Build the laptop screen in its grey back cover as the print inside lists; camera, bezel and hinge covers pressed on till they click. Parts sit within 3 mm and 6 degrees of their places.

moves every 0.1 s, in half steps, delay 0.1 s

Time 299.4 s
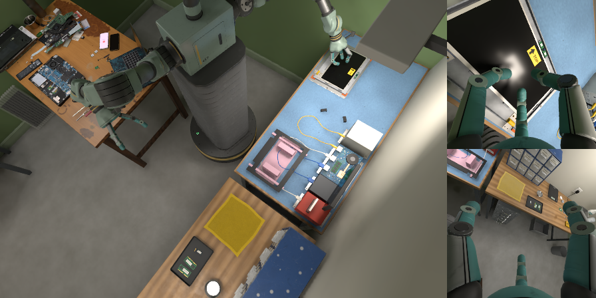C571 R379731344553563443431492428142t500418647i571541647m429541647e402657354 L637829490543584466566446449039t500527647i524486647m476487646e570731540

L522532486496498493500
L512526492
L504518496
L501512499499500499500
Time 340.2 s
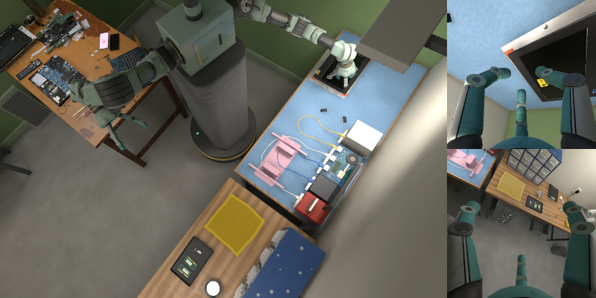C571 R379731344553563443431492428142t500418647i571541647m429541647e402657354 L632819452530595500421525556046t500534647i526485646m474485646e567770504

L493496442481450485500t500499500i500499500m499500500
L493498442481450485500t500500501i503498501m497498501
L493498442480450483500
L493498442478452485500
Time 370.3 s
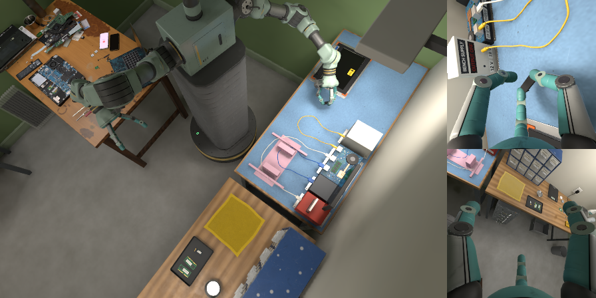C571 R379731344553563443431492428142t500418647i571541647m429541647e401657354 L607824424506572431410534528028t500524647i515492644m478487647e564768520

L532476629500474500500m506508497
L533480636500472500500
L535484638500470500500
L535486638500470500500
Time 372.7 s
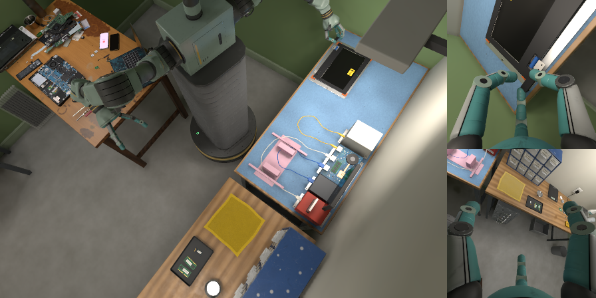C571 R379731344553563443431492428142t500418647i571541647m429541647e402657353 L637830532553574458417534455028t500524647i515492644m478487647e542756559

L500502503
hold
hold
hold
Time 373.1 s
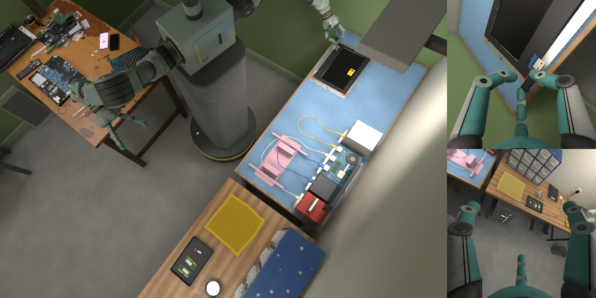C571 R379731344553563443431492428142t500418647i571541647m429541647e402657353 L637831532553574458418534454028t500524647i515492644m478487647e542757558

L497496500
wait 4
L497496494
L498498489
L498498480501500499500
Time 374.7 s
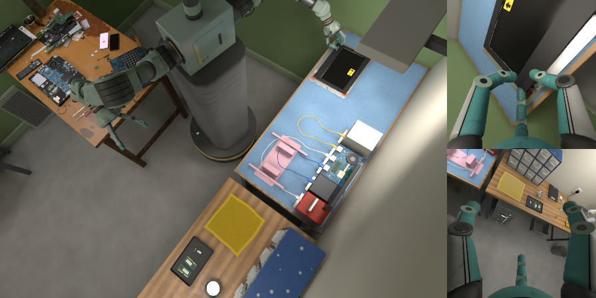C571 R379731344553563443431492428142t500418647i571541647m429541647e402657353 L638833522554574459418535455028t500524647i515492644m478487647e545756557

L496508496
L497508500
L497506500
L499504501
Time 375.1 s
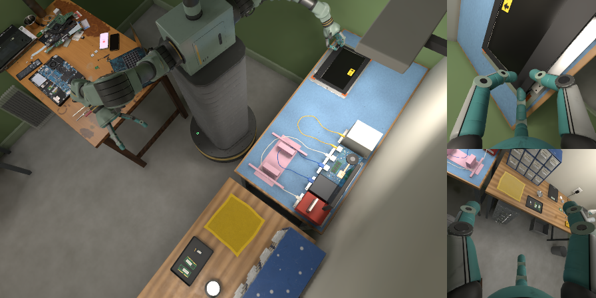C571 R379731344553563443431492428142t500418647i571541647m429541647e402657354 L638834521554574459418535455028t500524647i515492644m478487647e545757556

L499504501
hold
hold
hold
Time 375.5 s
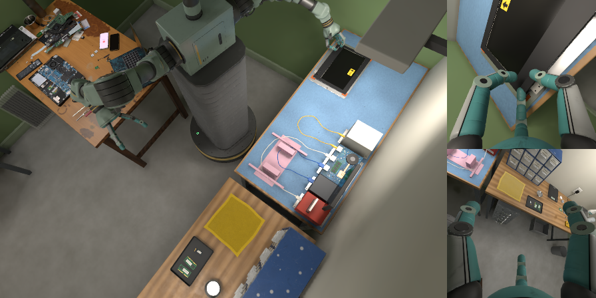C571 R379731344553563443431492428142t500418647i571541647m429541647e402657354 L638835522554574459418535455028t500524647i515492644m478487647e545758555

hold
Lt500496499m503504499
Lt500501500m501500500
Lt500502500i501499500m499499500
Lt500503500i503498500m498499499
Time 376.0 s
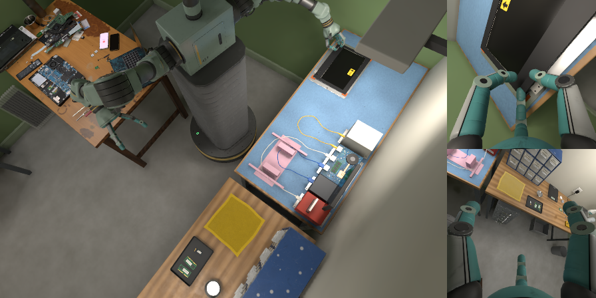C571 R379731344553563443431492428142t500418647i571541647m429541647e402657353 L638835522554574459418535455029t500524646i515492644m478485647e545758555

Lt500503500m498500499
hold
Lt500503501m499500500
Lt500504501
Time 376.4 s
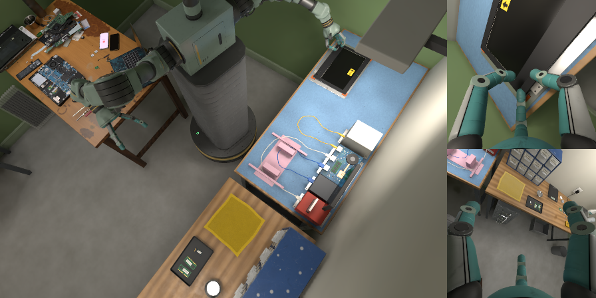C571 R379731344553563443431492428142t500418647i571541647m429541647e402657353 L638835522554574459418535455034t500525646i518490644m476485646e545758555

hold
Lt500505501
Lt500505501m500501500
Lt500505501
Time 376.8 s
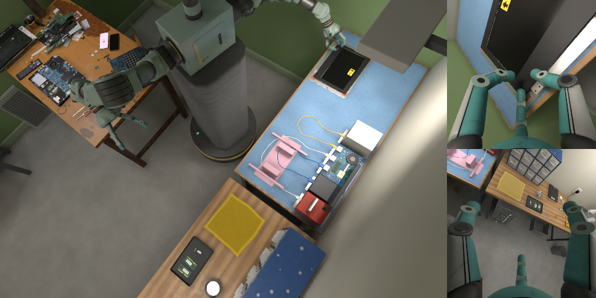C571 R379731344553563443431492428142t500418647i571541647m429541647e402657353 L638835522554574459418535455034t500526646i518490644m475485646e545758555

Lt500510501i507496501m497499500
L500496500t500511501i509495502e504488502
L499490501t500511501e505484506
L496484501503500500500t500510502i505497502e506474510
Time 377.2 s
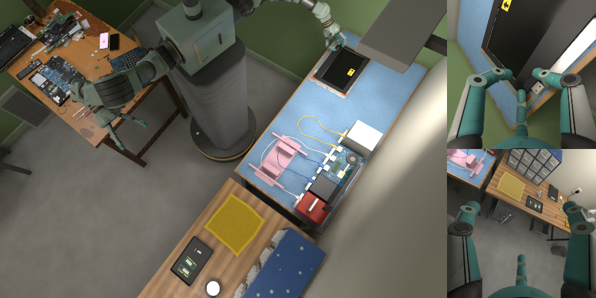C571 R379731344553563443431492428142t500418647i571541647m429541647e402657353 L638835522554574459418535455044t500531646i524486645m473484646e545758555

L488478508504500504500e508460517
L481474514508500509500e511442522
L473474521509500513500t500498500i501499500
L469480522510500515500t500494499
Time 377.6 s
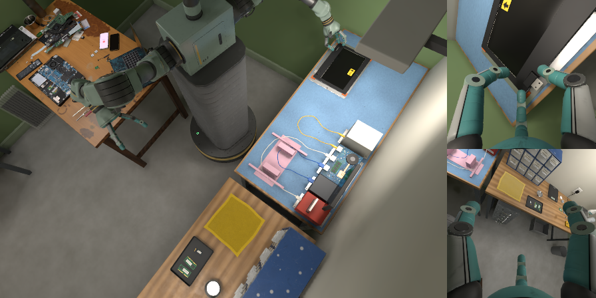C571 R379731344553563443431492428142t500418647i571541647m429541647e402657354 L636832523552576461417534455052t500540648i527484647m472484646e546753558

L472488520509498513500t500494499
L478494514506498510500t500496499
L485496510504498507500t500498500
hold
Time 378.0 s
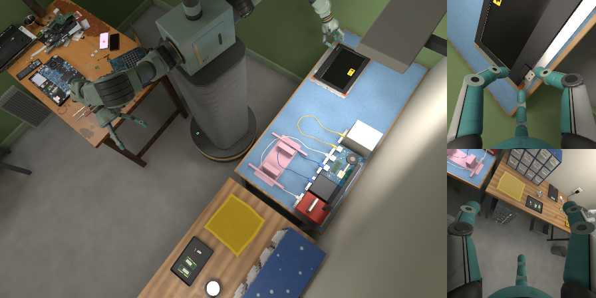C571 R379731344553563443431492428142t500418647i571541647m429541647e402657354 L632831526547581465415530456049t500533646i528484646m472484646e548744560

hold
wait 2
L500498497504502504500t500491500i493504500m507504500
L503500495507502507500t500488500i490506500m510506500
L508502491512502513500t500488500i490506500m510506500
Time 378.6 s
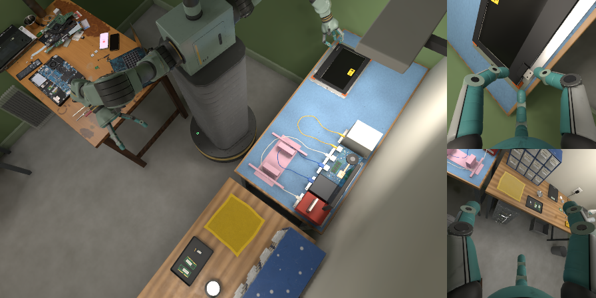C571 R379731344553563443431492428142t500418647i571541647m429541647e402657354 L632831526546582465415529456046t500531647i527484647m473484646e548743560

L511502488513500518500t500488500i490506500m510506500
L512502489514500519500t500497499i497502499m503502499
L515502490516500521500t500494498i493504497m507504497
L513502491516500521500t500499500i498501500m501501500
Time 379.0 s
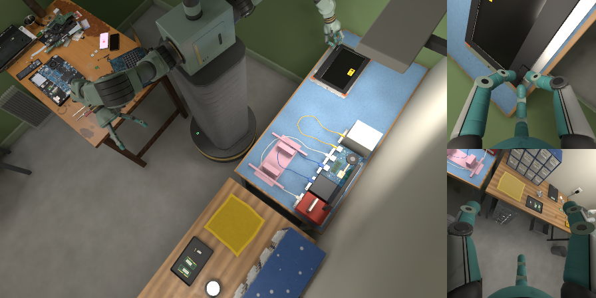C571 R379731344553563443431492428142t500418647i571541647m429541647e402657354 L633832525539587470412524458019t500516647i516491647m485491647e555739556

L515502490519500521500t500496499i496502499m504502499
L513502491519500521500t500494498i494504497m506504497
L515502490517500519500t500501500i501500500m499500500
L510504491513500518500t500499499i498501499m502501499
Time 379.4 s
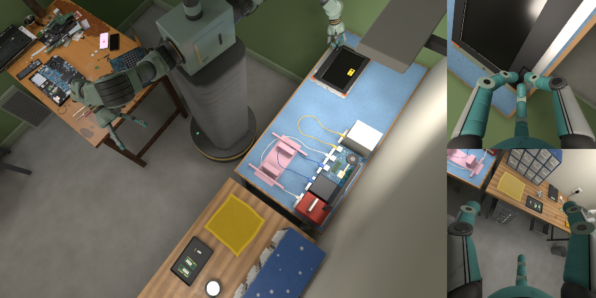C571 R379731344553563443431492428142t500418647i571541647m429541647e402657354 L635833523529593478410518460010t500513645i511493645m489493645e561740550

L508504491510500515500t500502502i502499503m498499503
L503508495t500499500i500500501m500500501
L500508497t500496499i496502498m504502498
L499512499t500499500i499500500m501500500
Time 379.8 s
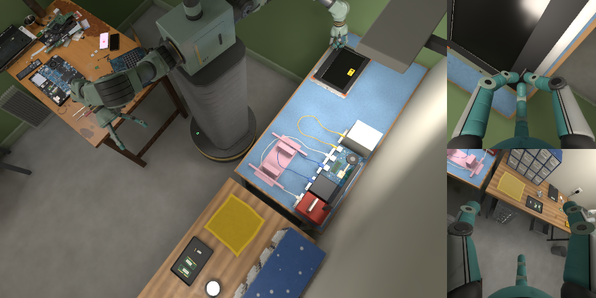C571 R380731344553563443431492428142t500418647i571541647m429541647e402657354 L637835522521596484409513461010t500513646i512493646m488494646e564745544

L497514500t500502501i501499501m499499501
L497518500t500504502
L497524500t500505503m497499502
L497530500t500506503m496498502
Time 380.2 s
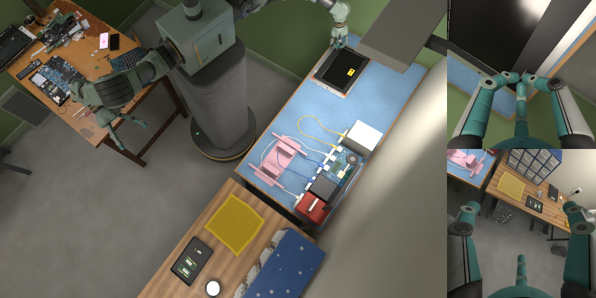C571 R379731344553563443431492428142t500418647i571541647m429541647e402657354 L637836522520597484409513461006t500510644i511493646m491494645e564747543

L497534500t500507504m496498503
L497536500t500508504m495498503
L499538501t500509505m495498504
L499540501t500510505m494497504
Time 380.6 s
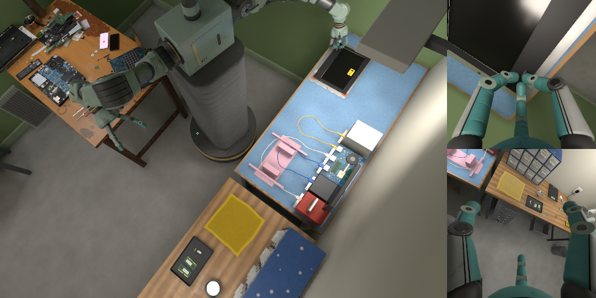C571 R378731344553563443431492428142t500418647i571541647m429541647e402657353 L637836522521597484409513461007t500510644i512493646m491494645e564749541

Lt500511505
Lm493497504
Lt500512506m492496505
Lt500512506
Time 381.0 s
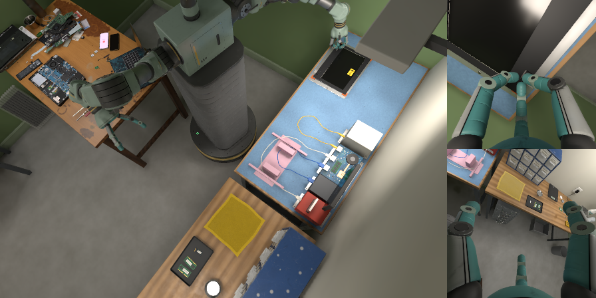C571 R378731344553563443431492428142t500418647i571541647m429541647e402657354 L637836522521597484409513461007t500511644i512493646m491495645e564749540

Lt500513506m491495505
Lt500514507m490495506
Lm490494506
L496538501t500518507i503499501m486492506
L497528500t500519507m485491506
L496516501t500522507i504498501m483490506
L494498503497500497500t500525507i504498500m480488506
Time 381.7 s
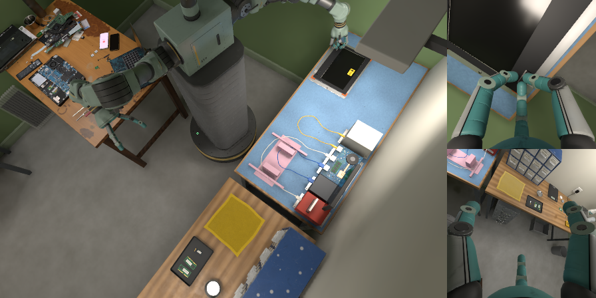C571 R378731344553563443431492428142t500418647i571541647m429541647e403657354 L638836522520597484409513461009t500511645i514492647m490495645e564749541

L488484505493500493500i502499499m481488505
L481476509490500485500t500527505i504497500m478486504e487430552
L474472513486502481500t500522502m490494500e493416549
L477464513483502478500t500502498i505497500m502501497e498410540
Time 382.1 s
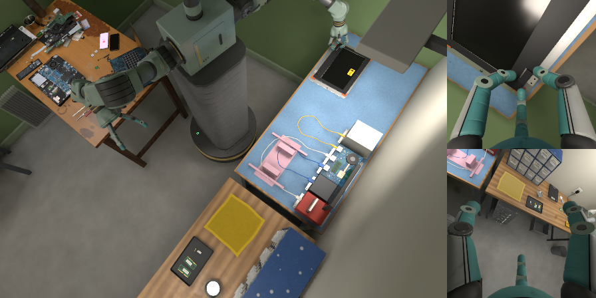C571 R380731344553563443431492428142t500418647i571541647m429541647e402657354 L637834523524595482409515461044t500536651i517490647m471483650e563744545

L477466510484500479500t500489496i504498500m508505497e494426532
L478474509484500482500t500486497e486450529
L480480507484500482500m504503499
L482482510484500482500t500499499i503498500m500500499
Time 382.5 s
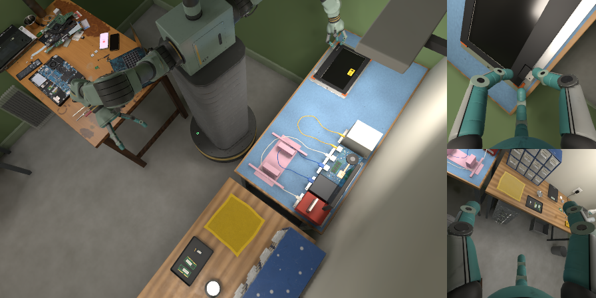C571 R379731344553563443431492428142t500418647i571541647m429541647e402657354 L634830524534590474411521460037t500528647i521488647m476486647e562732551

L482480513486500481500
L483478517486500481500t500504500i505497500m496498500
L485480516490500485500t500503500
L489484512492500488500m497498500e462524529
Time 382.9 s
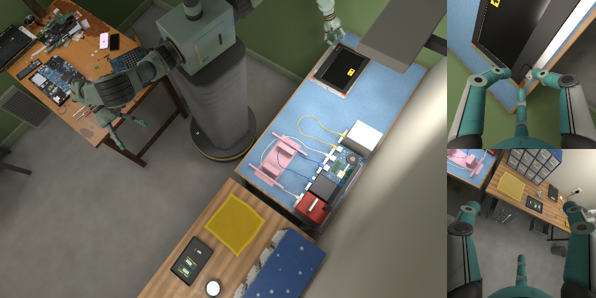C571 R380731344553563443431492428142t500418647i571541647m429541647e402657354 L632827525542585467413527458042t500529647i525485647m475486647e556732558

Le476518516
hold
hold
hold
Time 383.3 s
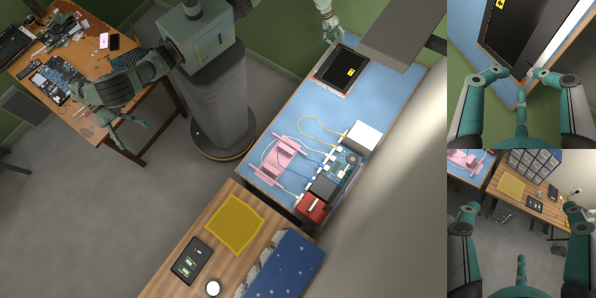C571 R379731344553563443431492428142t500418647i571541647m429541647e402657354 L631826526545582465414529457046t500531647i527484647m473484647e551735561

hold
hold
hold
hold
hold
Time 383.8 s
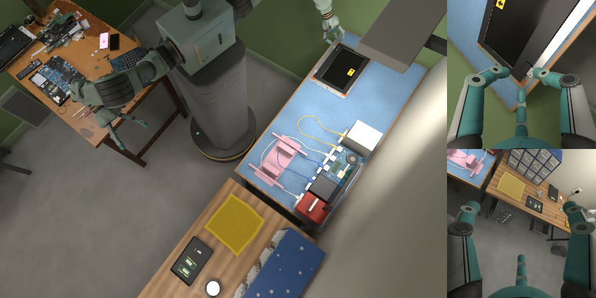C571 R379731344553563443431492428142t500418647i571541647m429541647e402657354 L631826527545582465414529457046t500531647i527484647m473484647e550735561

L496498498
hold
hold
L496496501
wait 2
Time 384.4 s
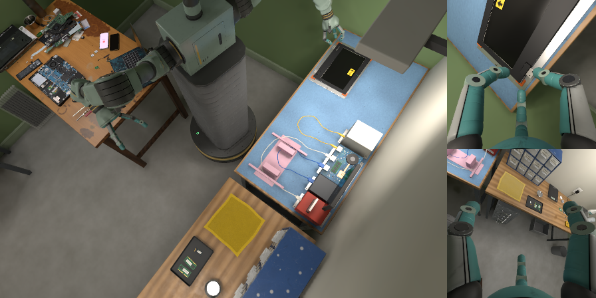C571 R379731344553563443431492428142t500418647i571541647m429541647e402657354 L631826526545582465414529457046t500531647i527484647m473484647e550735561

L494484503t500502500i501499500m499499500
L491470505t500510500i508495500m492495500e482494516
L481450512t500518500i515491500m485491500e463494530
L470434521t500515500e439508543
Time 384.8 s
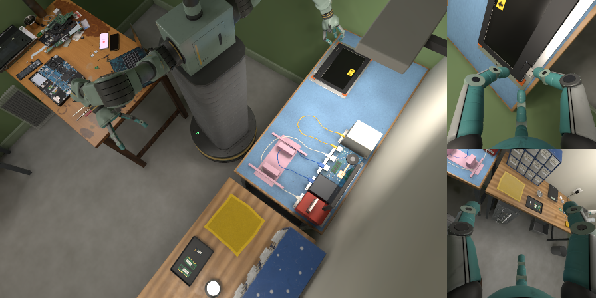C571 R379731344553563443431492428142t500418647i571541647m429541647e402657354 L631825526545582465414529457051t500534647i529483647m471483647e550734562

L459422532500500500500m491495500e415520552
L451414541e402528552
L446418545e402530547
L449428542i501500500e414526536
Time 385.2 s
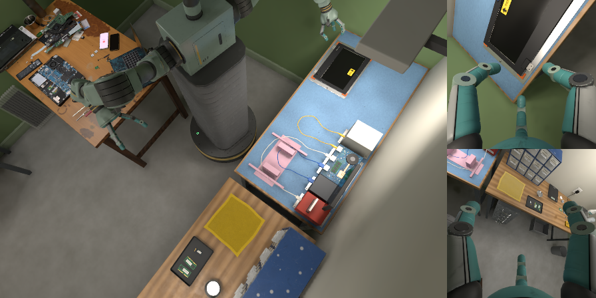C571 R379731344553563443431492428142t500418647i571541647m429541647e402657354 L626815530545582465414528457080t500548647i541476647m458476647e539736569

L457442536e432522526
L467456526e448518517
L476470518e464514511
L484480512e473516506
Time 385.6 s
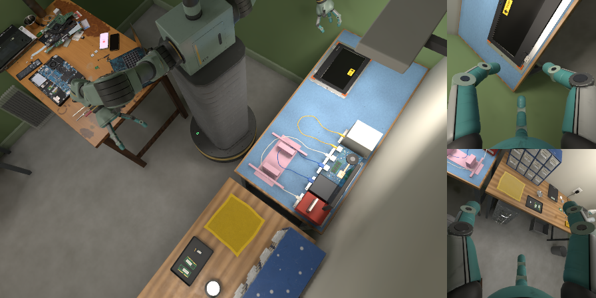C571 R379731344553563443431492428142t500418647i571541647m429541647e402657353 L619805536545582465414529457081t500548647i542476647m458476647e526740574

hold
hold
hold
hold
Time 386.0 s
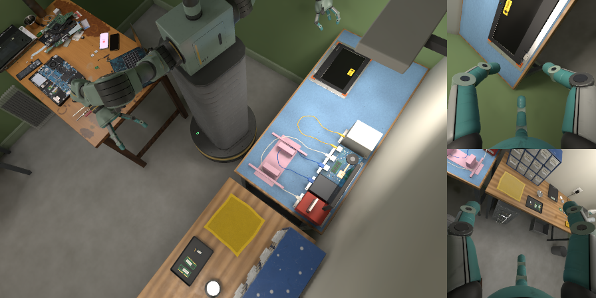C571 R379731344553563443431492428142t500418647i571541647m429541647e402657353 L617803537545582465414529457081t500548647i542476647m458476647e524741575

hold
hold
hold
hold
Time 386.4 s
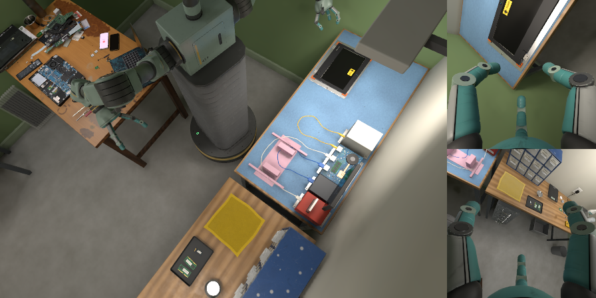C571 R379731344553563443431492428142t500418647i571541647m429541647e402657353 L617803537545582465414529457081t500548647i542476647m458476647e524741575

hold
hold
hold
hold
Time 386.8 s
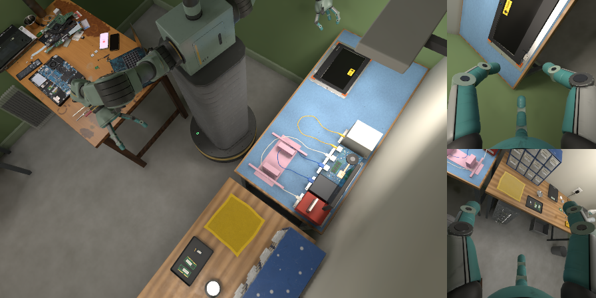C571 R379731344553563443431492428142t500418647i571541647m429541647e402657353 L617803537545582465414529457081t500548647i542476647m458476647e524741575

done
